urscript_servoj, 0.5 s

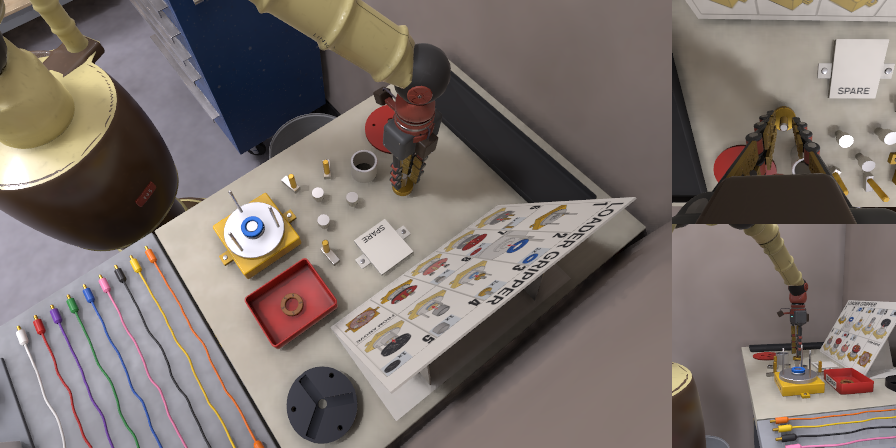R joints -19 45 23 58 0 54 44, 740 246 46, 1 0 -100, -41 -91 0, 26. Torso joints 255. Base. Camera 851 -189 784, -23 35 -91, 89 45 -5
servoj([-0.3356, 0.7797, 0.3943, 1.0118, -0.0086, 0.9404, 0.7644])
rq_move(205)
set_torso([0.255])
set_base([0.000, 0.000, 0.0000])

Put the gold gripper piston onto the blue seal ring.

rq_move(255)
